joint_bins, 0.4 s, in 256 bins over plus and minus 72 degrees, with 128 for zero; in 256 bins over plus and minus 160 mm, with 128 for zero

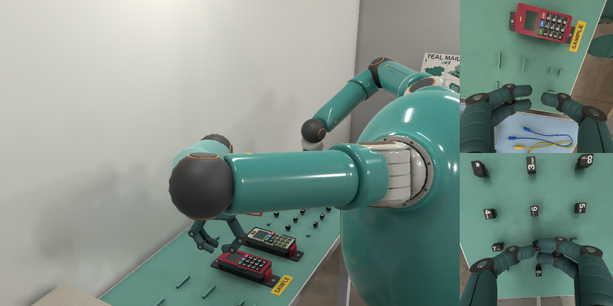R joints 73 76 -88 125 -106 65 -110, 338 -264 817, 0 1 -100, 100 -2 0, 3, tips 0 -11 130, 12 10 131, -12 7 130. L joints 88 81 -82 129 -87 76 -105, 347 249 940, -1 0 -100, -99 -14 1, 12, tips 0 15 130, 12 -14 130, -12 -14 130. Torso joints 480. Base. Camera -147 1015 1555, 48 -79 -39, -86 -51 -2

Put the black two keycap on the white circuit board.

133 126 135 133 134 137 162 1 128 128 128 128 127 128 128 128 128 128 128 128 128 128 128 128 23 128 128 128 128 128 128 128 128 128 128 128 128 128
